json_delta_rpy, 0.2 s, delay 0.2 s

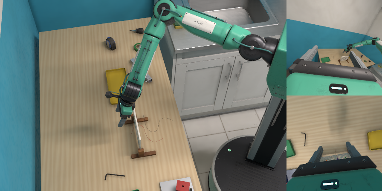R 382 -743 179, 19 -28 -94, -84 -55 0, 80. L 581 34 624, 18 -98 -7, -98 -19 7, 110. Camera 1245 -203 1655, -55 -26 -79, -41 91 -2

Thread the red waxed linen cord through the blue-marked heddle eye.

{"done": true}
